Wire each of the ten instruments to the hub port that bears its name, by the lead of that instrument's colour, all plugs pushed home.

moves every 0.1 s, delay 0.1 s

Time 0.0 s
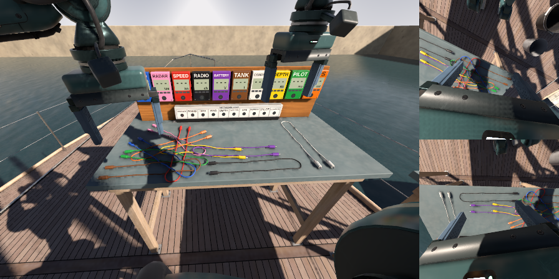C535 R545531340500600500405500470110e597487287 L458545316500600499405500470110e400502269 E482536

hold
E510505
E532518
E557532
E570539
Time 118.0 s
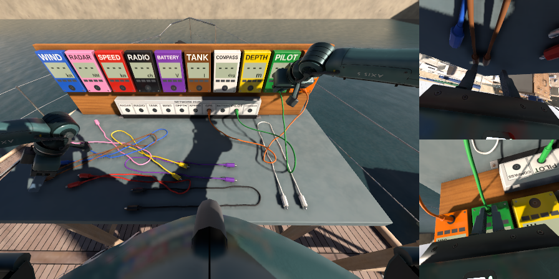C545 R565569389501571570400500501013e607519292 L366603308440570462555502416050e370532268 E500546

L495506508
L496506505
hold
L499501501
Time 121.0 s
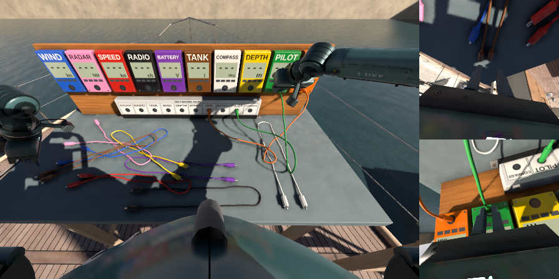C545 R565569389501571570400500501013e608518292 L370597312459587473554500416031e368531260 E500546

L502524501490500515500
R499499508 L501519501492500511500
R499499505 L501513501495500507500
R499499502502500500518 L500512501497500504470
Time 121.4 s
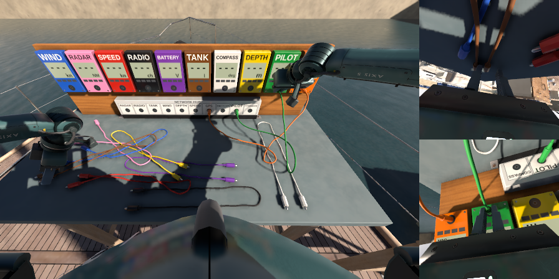C545 R565569389501571570400500501013e607519292 L371605312443573463555500416030e373532273 E500546

hold
hold
hold
hold
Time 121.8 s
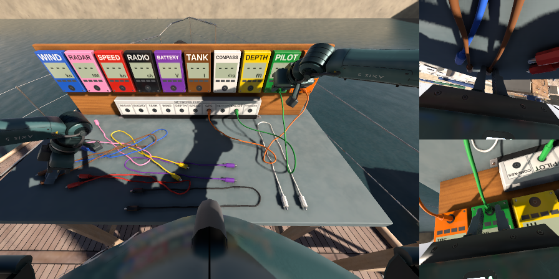C545 R565569389501570571400500501031e608519291 L371607311441571461555499417013e373532274 E500546

R499501500
hold
hold
hold
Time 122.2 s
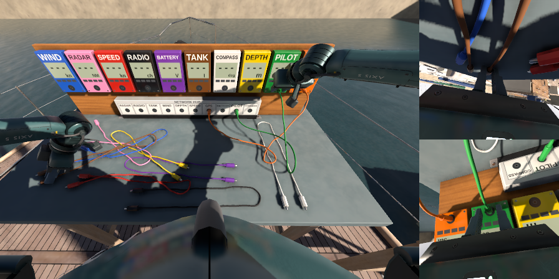C545 R565569389501570571400500501031e608519291 L371607311441571461555499417013e373532274 E500546

hold
hold
R498500501
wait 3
R499492497 L498497501502502498500
R499483492499502500500 L500486504503505496500
R498473479496511501500 L509469511504511493500
R498470468492522501500e491474498 L521457519505519490500
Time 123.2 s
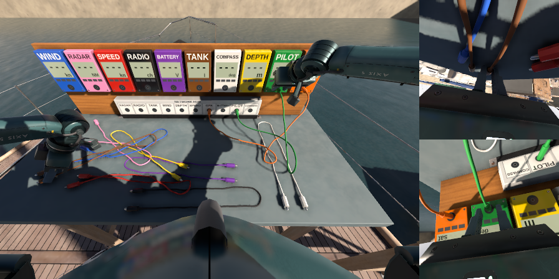C545 R565565386503571571400500504031e609516289 L372603312442574465551500414013e372530270 E500546

R496477464488530503500e482472504 L530459528505526488500
R495487465485535505500 L534468534504530487500
R495495466483538507500 L538477539502533488500e506486508
R495497466484539509500 L540482540501534490500
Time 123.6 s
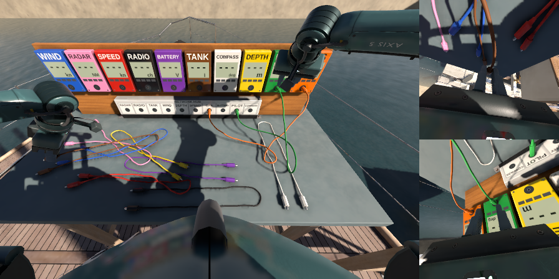C545 R563556372525582551411499546031e601506292 L384587324448585492515500401013e372524269 E500546

R495498466487539511500 L541487540500535493500
R495499465490539511500 L541491540499537495500
R495500465492539511500 L540496539499538498500
R495500464494540511500e502496496 L540499537501538501500
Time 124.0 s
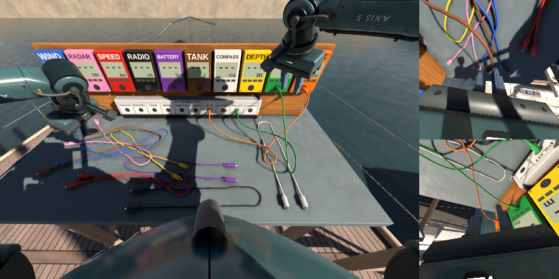C545 R561555358531593519449499586031e597504294 L401582341458589515464499407013e377521276 E500546

R495501463497541510500 L541503536503537503500
R495502461499541508500 L542505534505537505500e513497517
R495504461500540506500 L541508532508537506500e512499515
R496507460500541505500 L541511531510537507500
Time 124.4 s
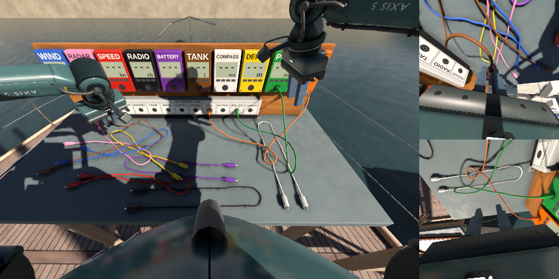C545 R559556342523597500504499600031e601503290 L418584356468586540422500438013e383520284 E500546

R495512459500541503500 L539515532512536506500
R495515459500541502500 L537518533513534504500
R495520459500540500500e514501486 L529520533512529502500
R495524458500540499500e514502486 L520521530509522501500
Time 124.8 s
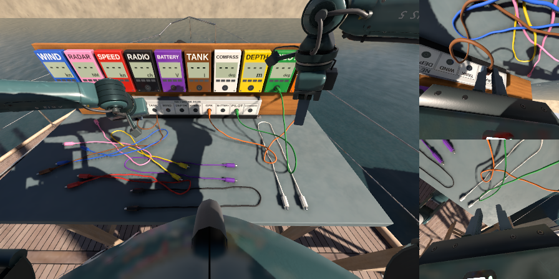C545 R557561325515598489558500581031e608504284 L434590369489576564401500483013e386525289 E500546

R495529458498539498500e513505489 L511517523506514501500
R495533458497538499500e512509491 L504511516503507500500
R495537460495537498500e512511493 L500506509
R495537461494536498500e511514495
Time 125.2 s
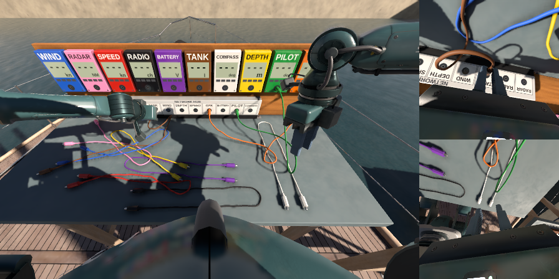C545 R555574308509598480592500539031e613507280 L439596378501571571400500501013e388528291 E500546

R496535468492531499500e511518497 L499501500500500500500
R497530475491525499500e510524500
R499522485492517499500
R499513493494510500500
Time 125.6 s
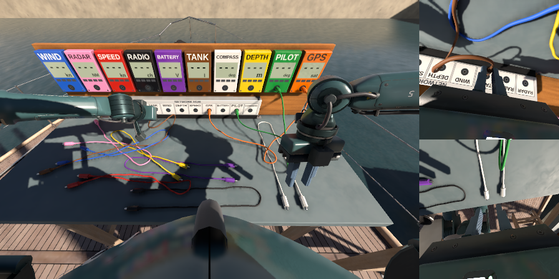C545 R553588295500594466600500498031e616515280 L439597378501571571400500501013e388528291 E500546

R500506498 L500499500
R500502499
R500500500500500500500
hold
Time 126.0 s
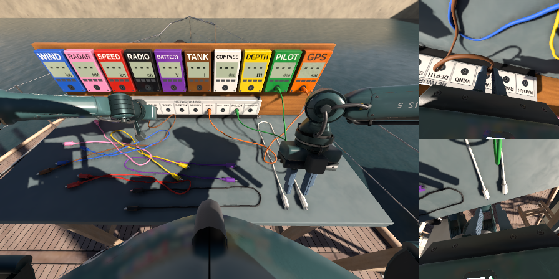C545 R553590294497593463600500492031e617516280 L439596378501571571400500501013e388528291 E500546

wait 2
R501499500 L500500499
L500499499
L500499499
hold
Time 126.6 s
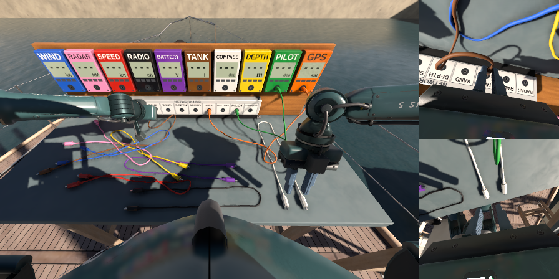C545 R553590294497593463600500493031e617516280 L439596378501571571400500501013e387528291 E500546

hold
L500499504
L501499508
L501499510
L500500508
